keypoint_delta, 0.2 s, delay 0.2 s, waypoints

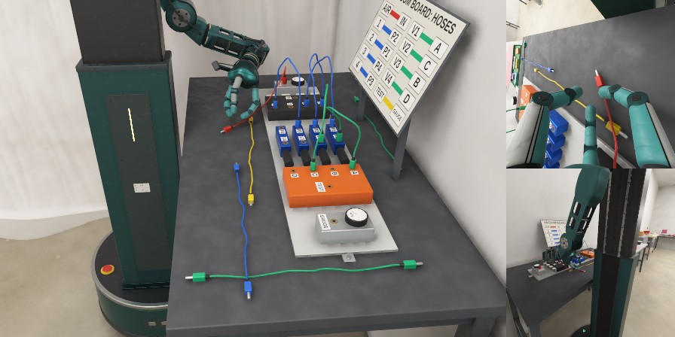R -52 595 1230, -21 70 -69, 22 72 66, 30, tips 0 -23 153, 20 12 152, -20 12 153. Base. Camera 647, 0 54 84, 100 0 0

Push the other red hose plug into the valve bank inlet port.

R498504497501503503499497497t500501499i500500500m500500499 B500500500
